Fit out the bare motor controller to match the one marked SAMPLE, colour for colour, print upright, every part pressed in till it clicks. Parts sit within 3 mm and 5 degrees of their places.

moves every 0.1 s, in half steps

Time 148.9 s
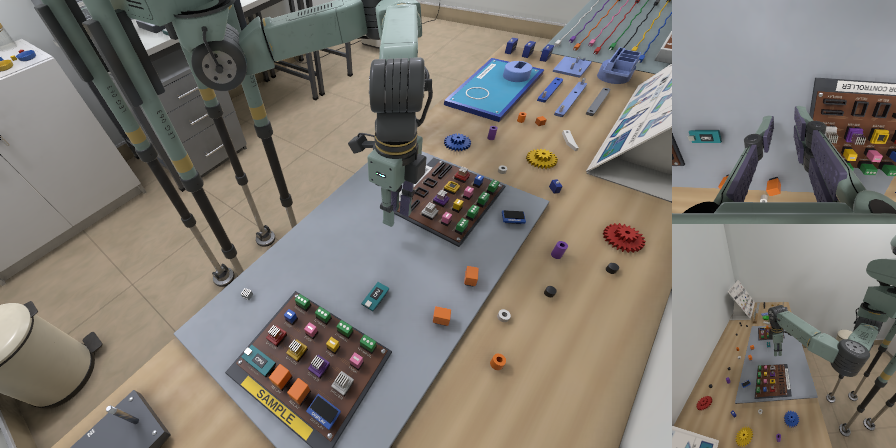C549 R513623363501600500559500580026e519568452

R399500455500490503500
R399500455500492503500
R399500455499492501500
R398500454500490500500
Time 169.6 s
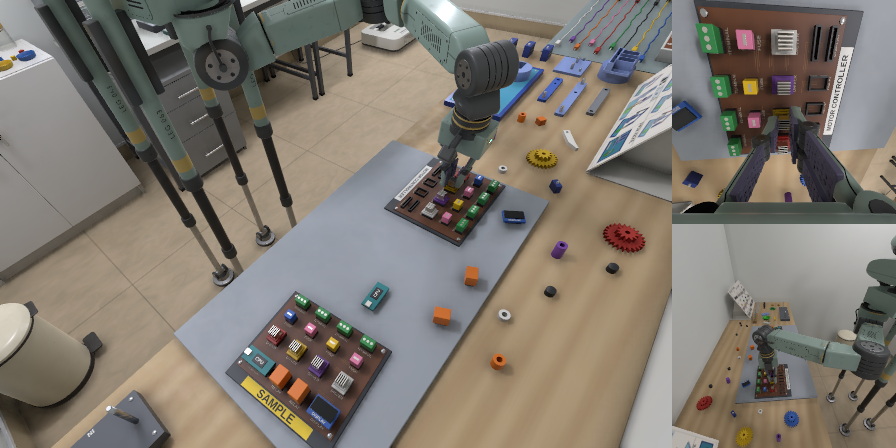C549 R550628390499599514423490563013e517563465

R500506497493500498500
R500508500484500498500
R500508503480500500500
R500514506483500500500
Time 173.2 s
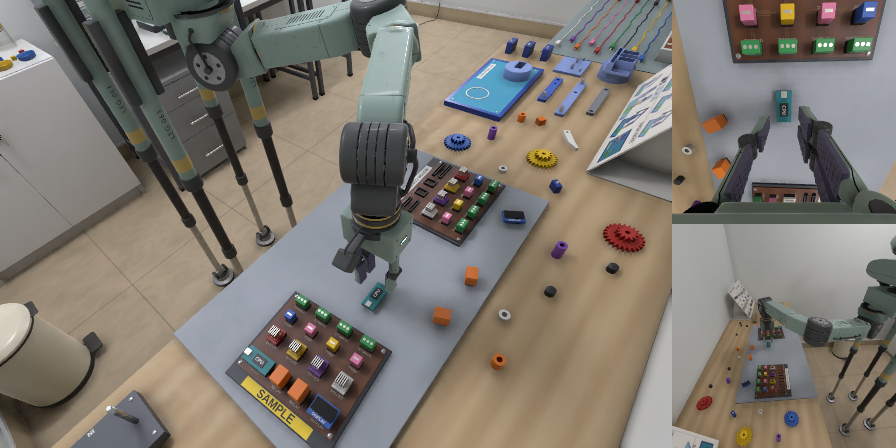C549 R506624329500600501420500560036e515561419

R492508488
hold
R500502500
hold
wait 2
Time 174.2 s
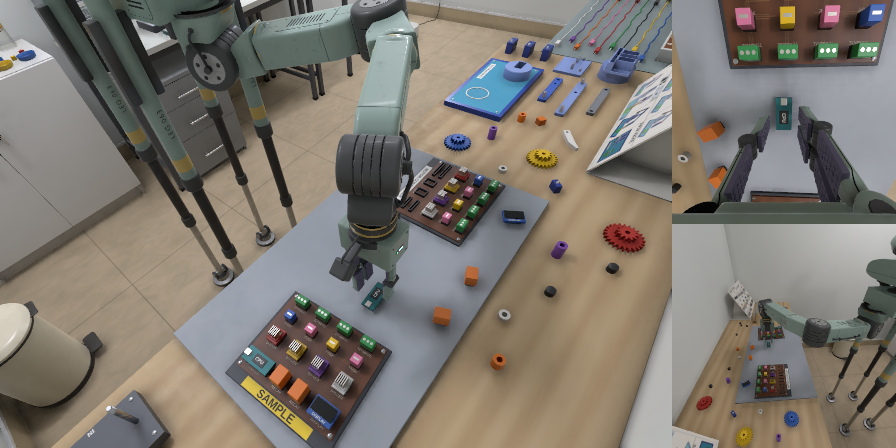C549 R505627329500600500420500560036e515563418

R500530500
R500528500
R500522500
R500516500
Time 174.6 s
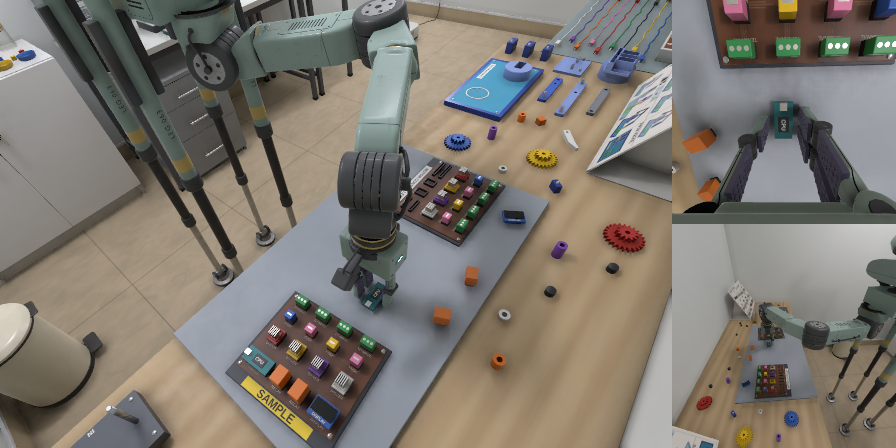C549 R505633329500600500420500560036e515566418

R500508500
hold
hold
R500500500500500500477
hold
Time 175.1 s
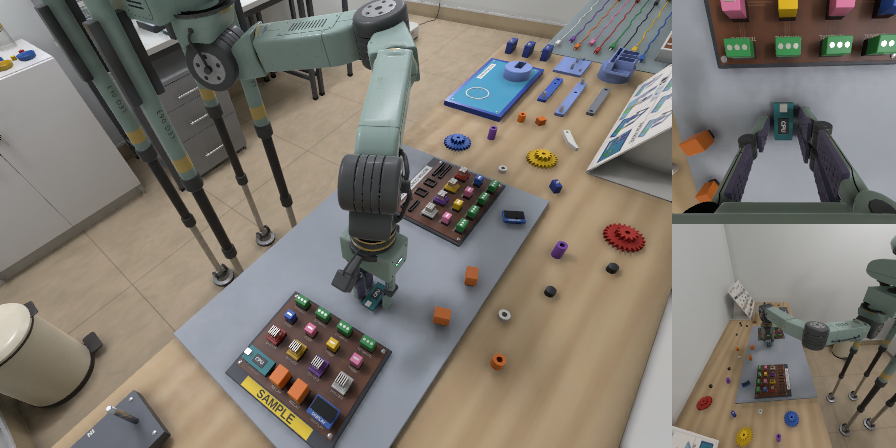C549 R505634329500600500420500560035e515566418

hold
hold
hold
hold
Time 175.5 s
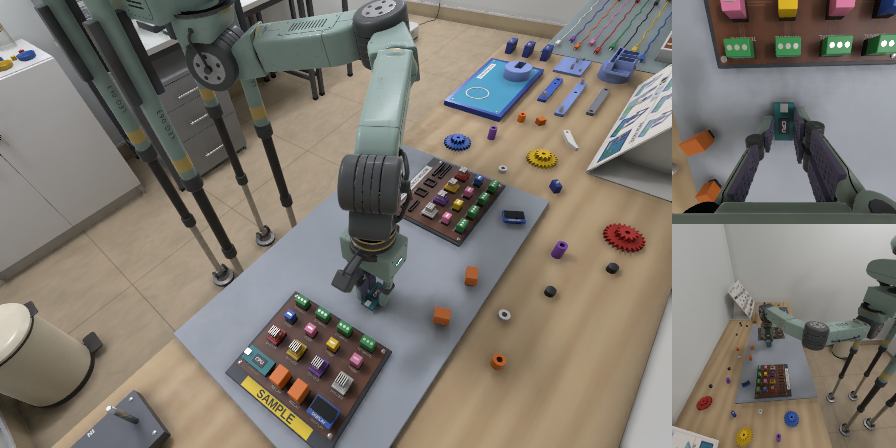C549 R505634329500600500420500560023e515566418

hold
hold
hold
hold
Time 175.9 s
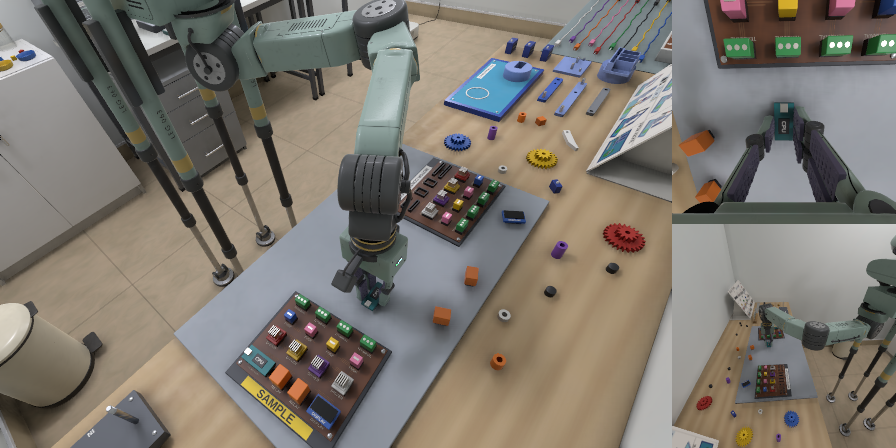C549 R505634329500600500420500560023e515566418

R500488500
R501474501500498500500
R505460509500490500500
R511454517500482500500
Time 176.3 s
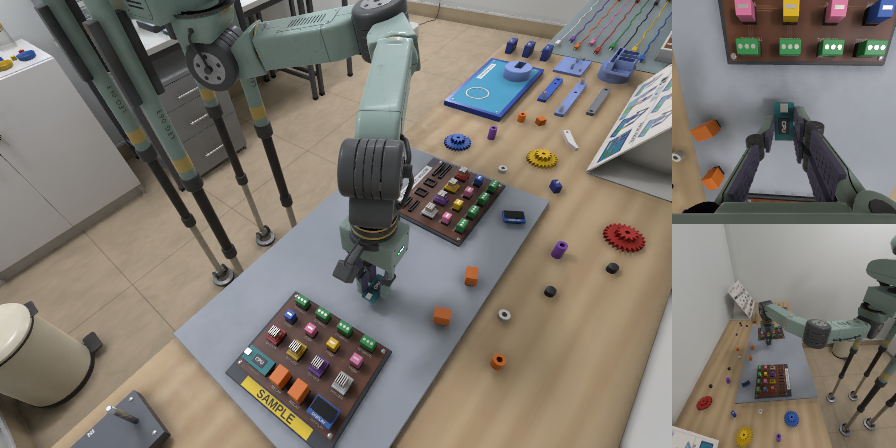C549 R506627330500600500417500556023e515563419

R515456524501472501500
R516466529501466501500e505488528
R516482532500462500500e506492533
R519494534500462500500
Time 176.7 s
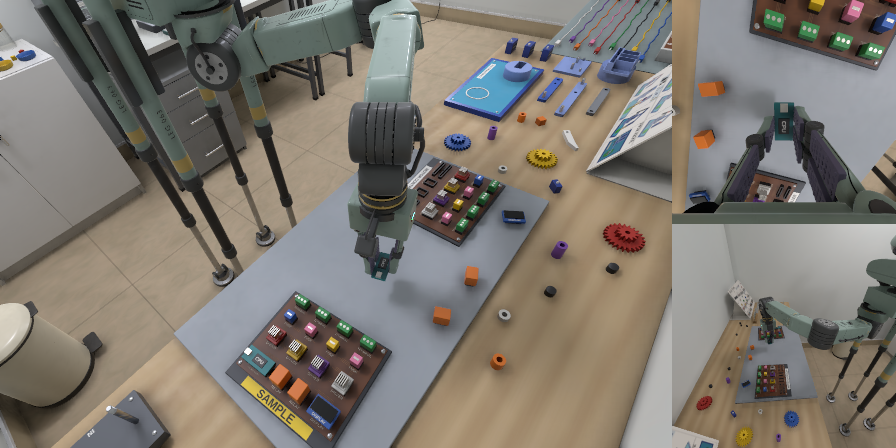C549 R509621336500600500405500533023e516560425

R519500534501462501500
R518500533501462501500
R518500533501462499500
R519500534501462499500
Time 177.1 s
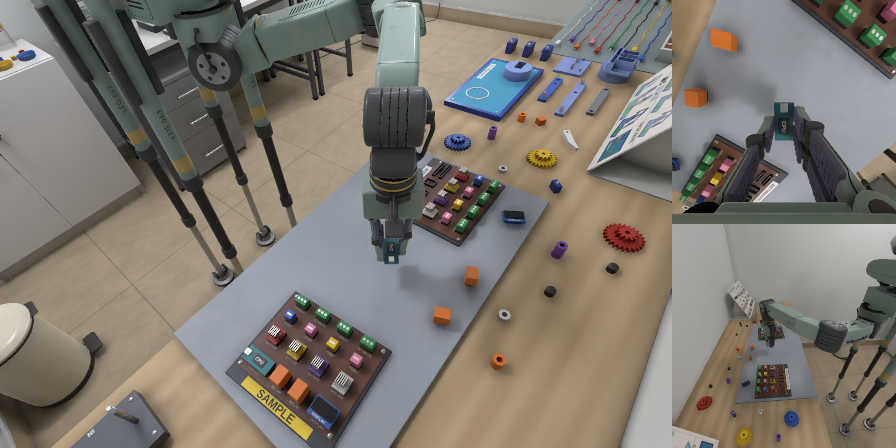C549 R513621344500600500400500504023e517558433

R519500532500464500500
R519500532500462500500
R518500533500462500500
R518500533500462500500
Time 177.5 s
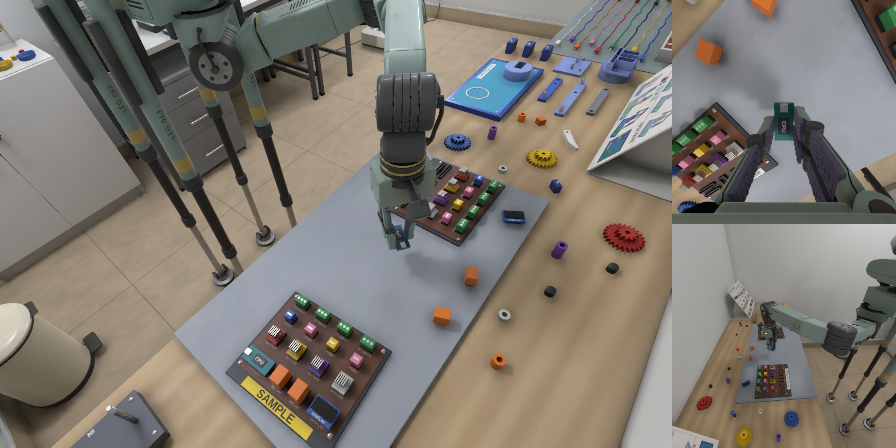C549 R517621350500600500402500478023e517556440

R518500533501462501500
R518500533501462501500
R518500533500464500500
R518500533500464500500
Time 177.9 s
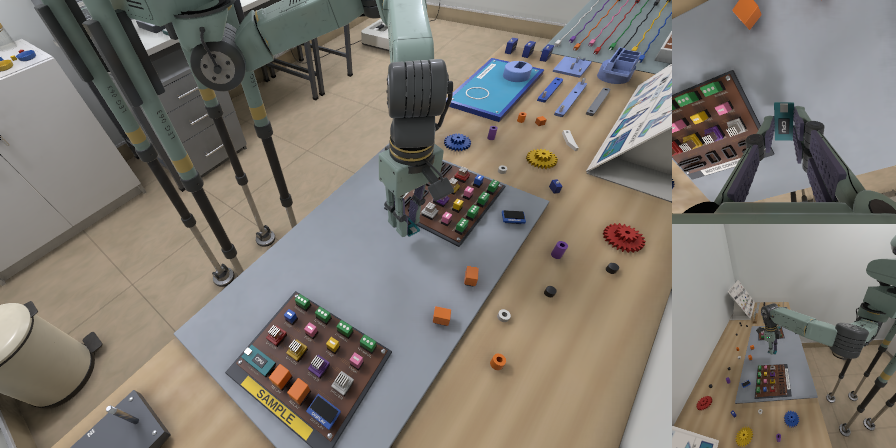C549 R521621358500600500413500451023e517554448

R519500532500462500500
R519500532501462499500
R518500533501462499500
R518500533500462500500
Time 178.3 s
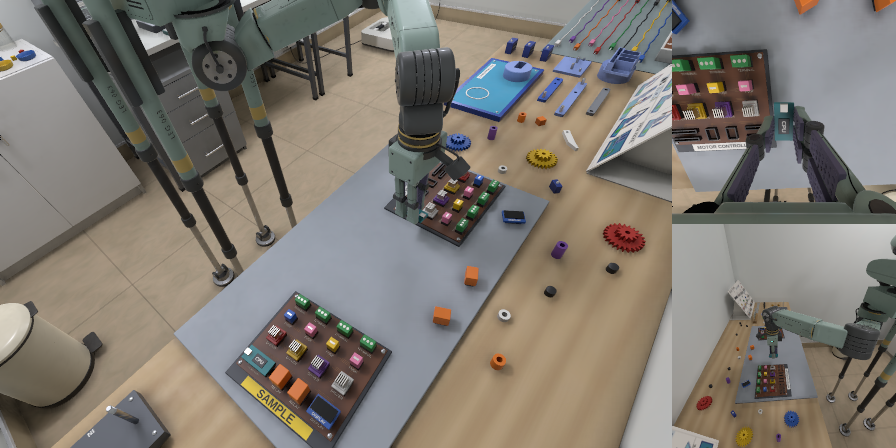C549 R525621366500600500433500425023e516552454

R518500533500462500500
R519500534501462501500
R519500534501462501500
R519500532500462500500
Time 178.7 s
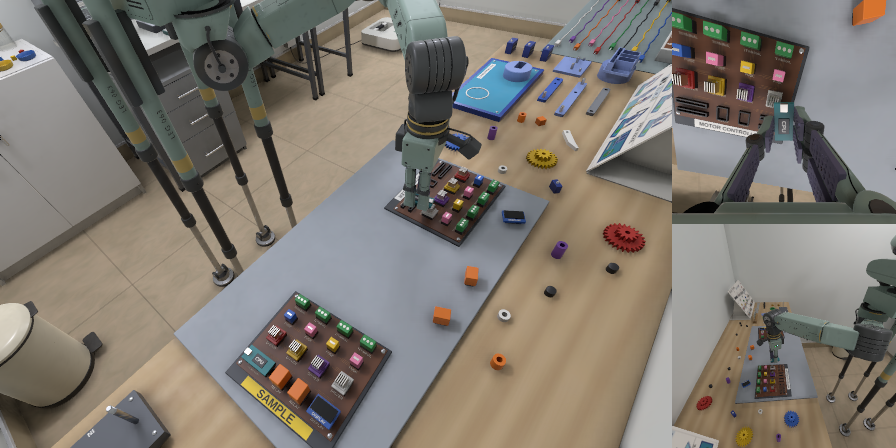C549 R529621373500600500458500409023e514550461

R519500532500464500500
R518500533500462500500e494498528
R518500533500462500500e499518531
R518500533500462500500e499522531
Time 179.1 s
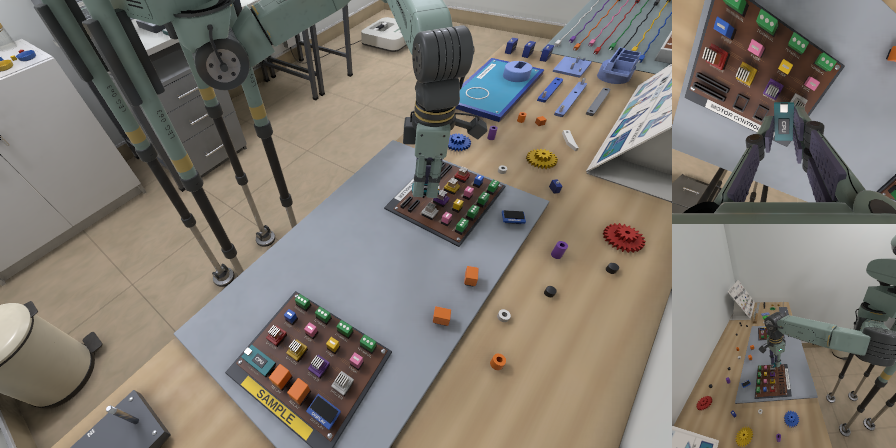C549 R533621380500600500482500402023e513551467

R518500533501462499500e495510527
R518500533501462499500e491496525
R518500533500462500500
R519500534500462500500
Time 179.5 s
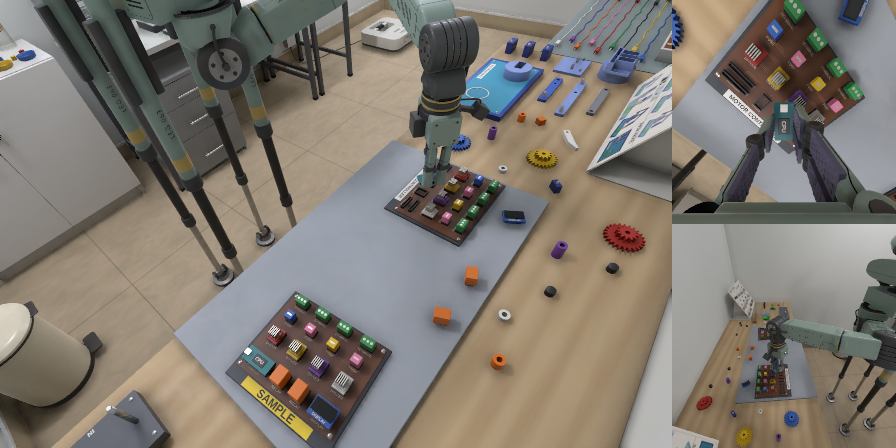C549 R537621387500600500512500401023e511551473

R518500533500462500500
R518500533500462500500
R519500532500462500500
R519500532500462500500
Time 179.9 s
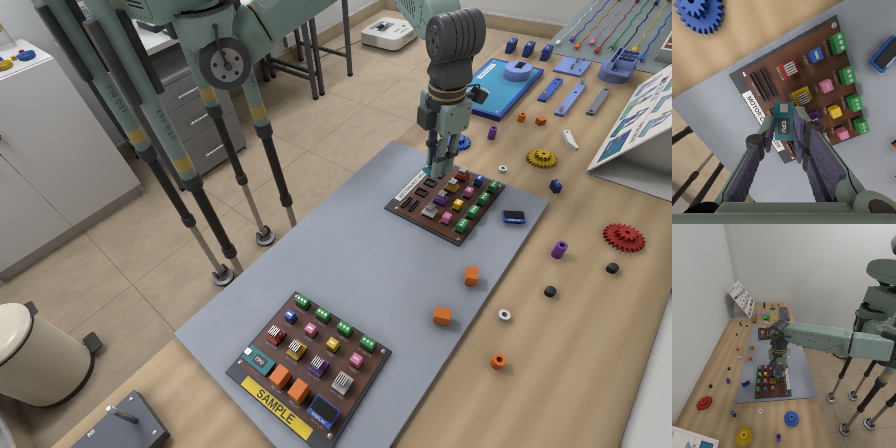C549 R541621395500600500543500410023e509549478

R519500534501462501500e495518524
R518500533501464501500e496526528
R519500532500464500500e492510524
R518500530501464499500e491498517
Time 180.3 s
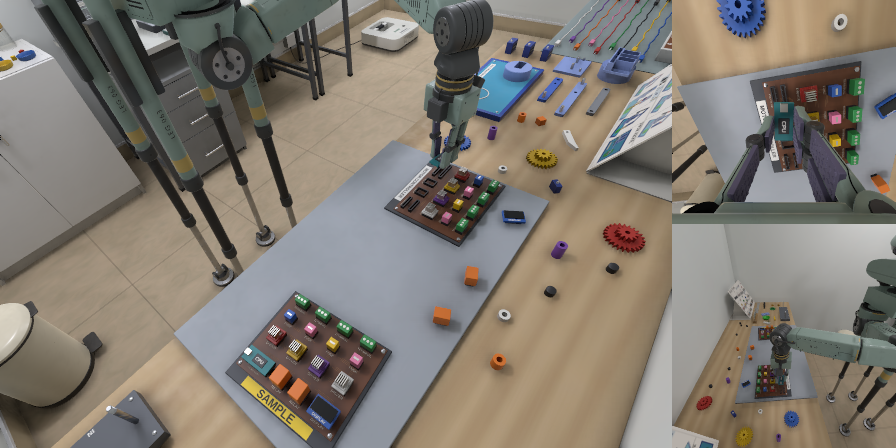C549 R545621402500600500564500423023e507552483

R514506526501470499500e493498513
R508510517500480500500e496500510
R505512509500490500500
R503512503
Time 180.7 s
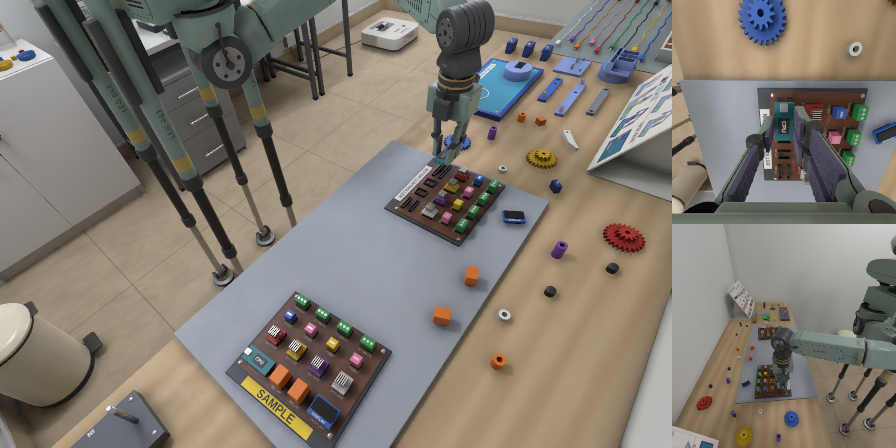C549 R547623406500600500576500435023e506552485

hold
R500502500500500500500
hold
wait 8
R500512500
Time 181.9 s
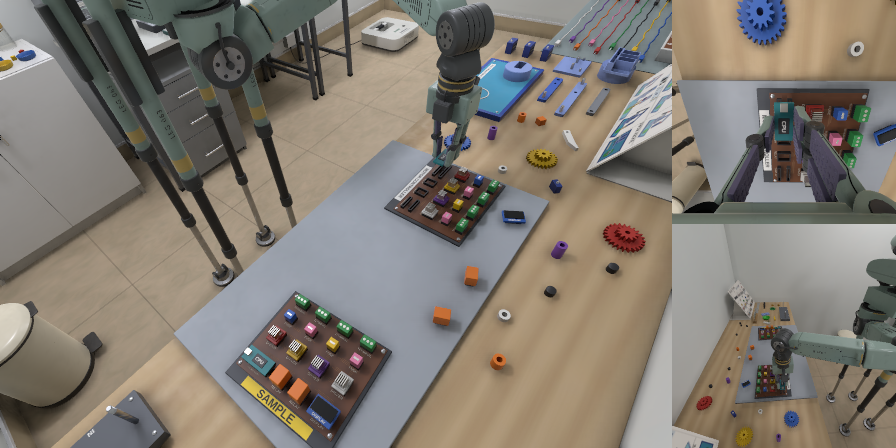C549 R547624406500600500576500435023e506553485

R500524500
R499524499
R499518499
R500516500
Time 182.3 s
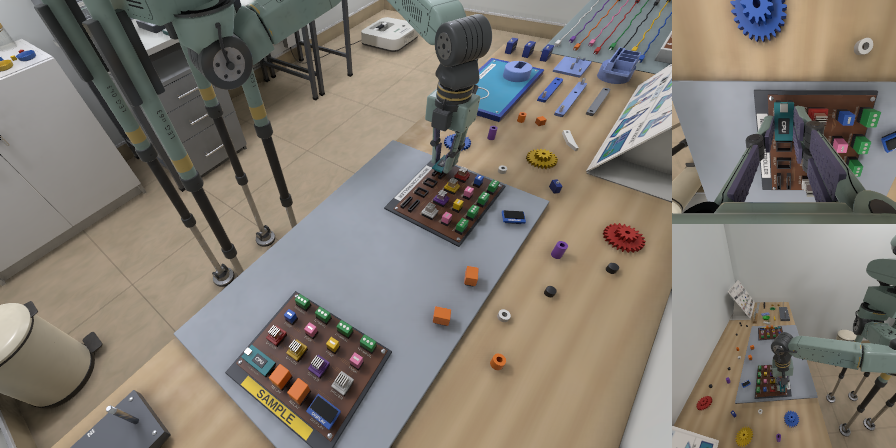C549 R547629406500600500576500435023e507555485

R500516500
R500516500
R500520500
R500526500
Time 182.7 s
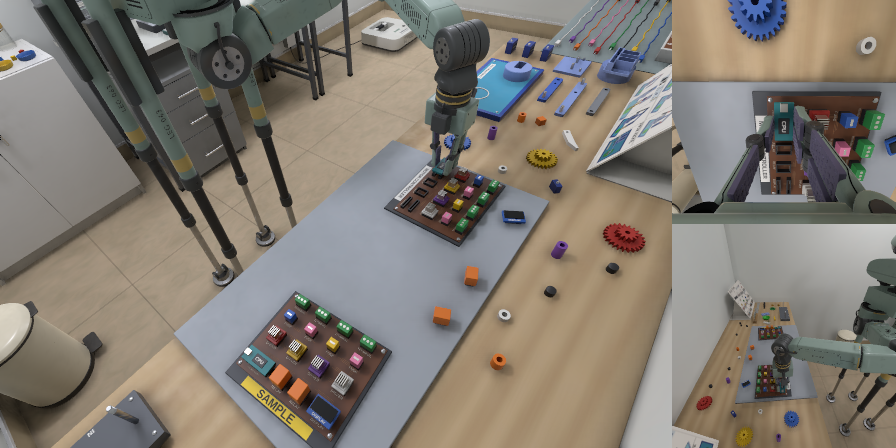C549 R547630406501600500576500435023e507555485

R500530500
R500530500
R500526500
R501516501
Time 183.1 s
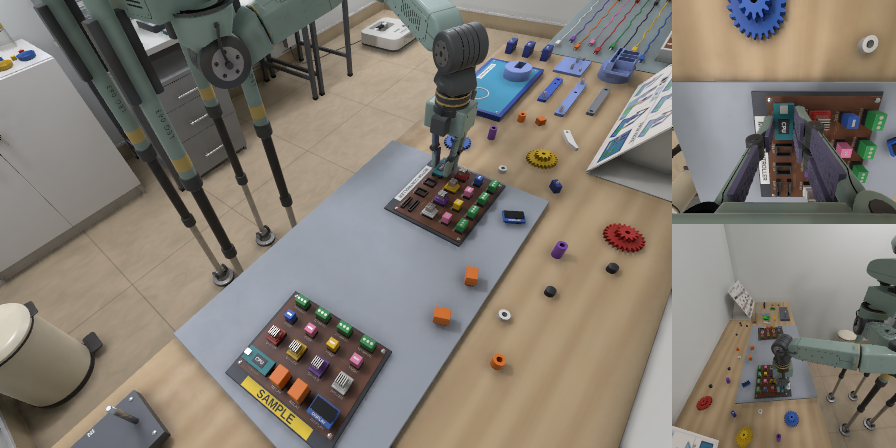C549 R547631406501600501576500435023e508556485

R500506503
R501504501
hold
R500504500
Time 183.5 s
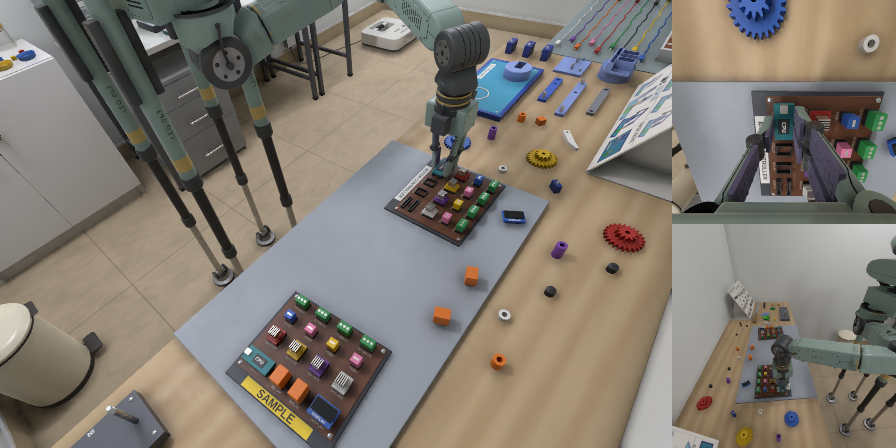C549 R547631406500600500576500435023e507556485

hold
hold
R501502501
R501500501
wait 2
R500490500
R500478500
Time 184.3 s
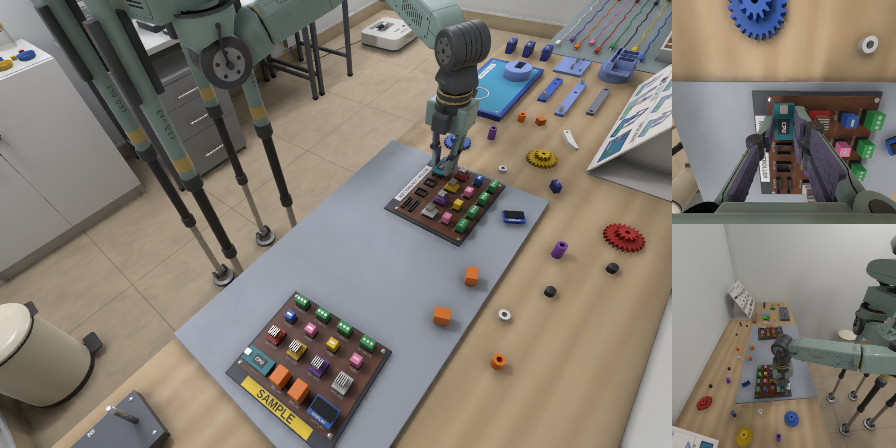C549 R547629406500600500576500435023e507555485

R499466501
R499468501
R499480499
R500492500
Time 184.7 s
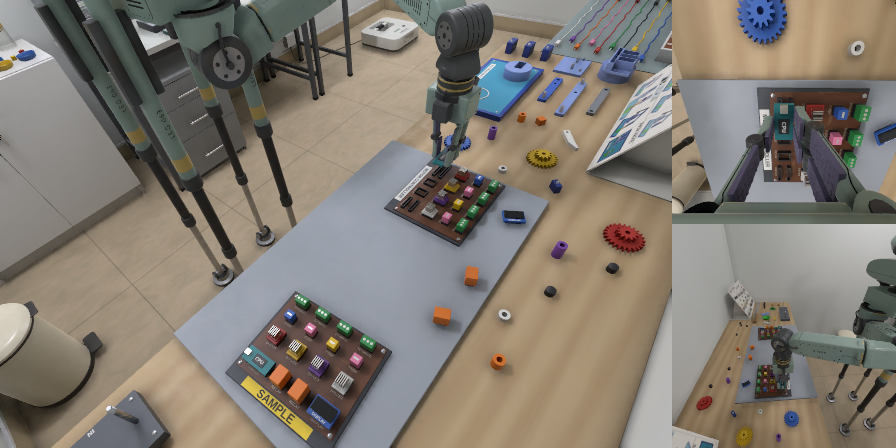C549 R547624406500600500576500435023e506552485

R500500500
hold
hold
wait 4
R496494504
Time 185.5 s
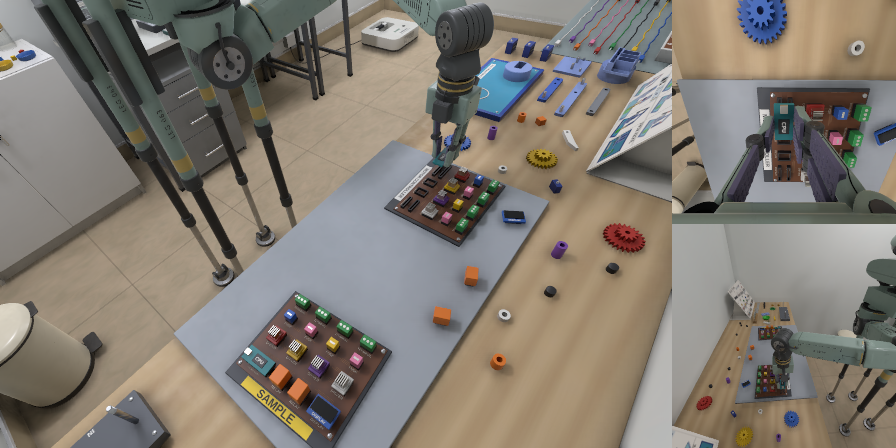C549 R547624406500600500576500435023e506552485

R487488510
R467488523
R447494537
R432508548
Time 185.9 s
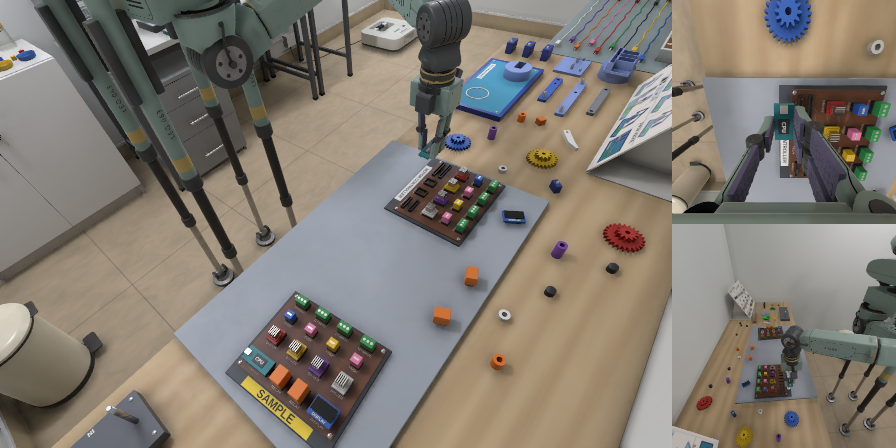C549 R538622412501600500576499435023e502550492

R428524549
R440534541
R458538529
R478532515e494520517
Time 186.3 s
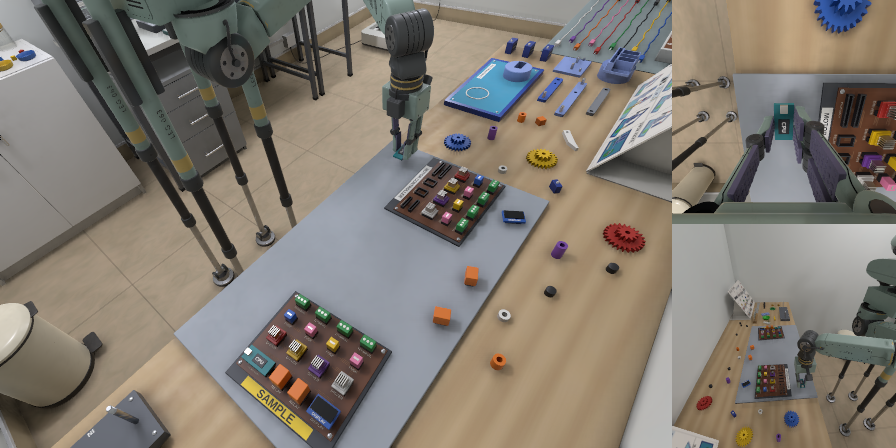C549 R527628419500600500576500435023e494550501

R493524504
R499512501
hold
hold
hold
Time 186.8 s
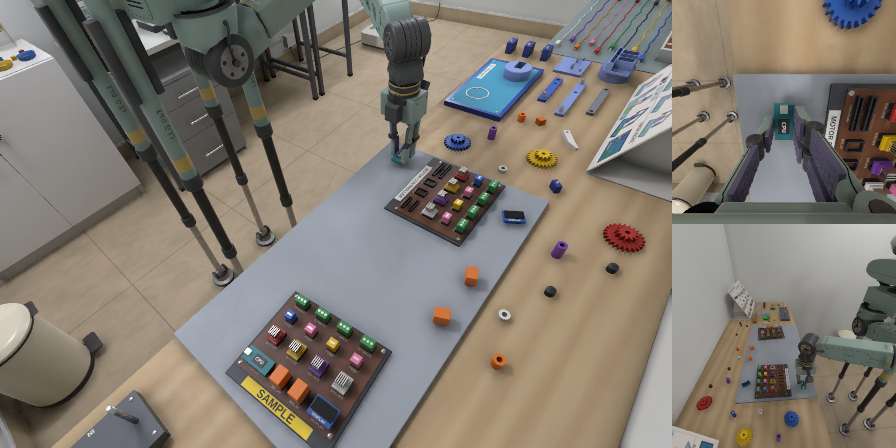C549 R526632420500600500576500435023e494552502

hold
R501502499
R501506499
R500508500
R500508500
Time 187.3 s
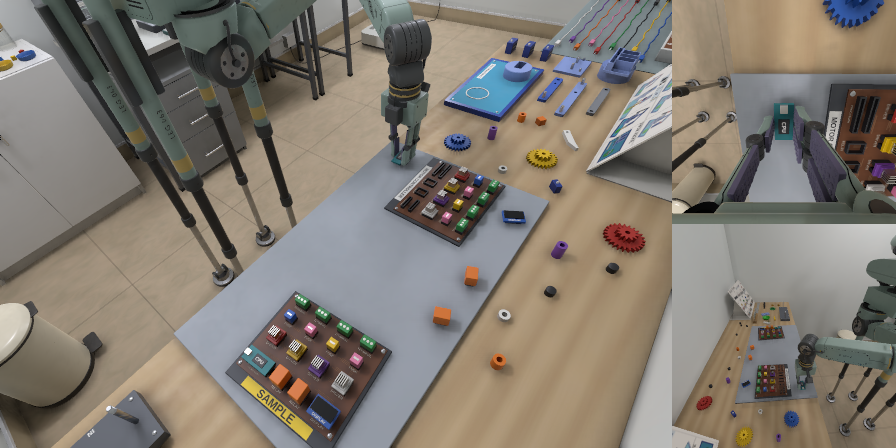C549 R526633420500600500576500435023e495553502

R500508500
R500508500
R500500500
hold
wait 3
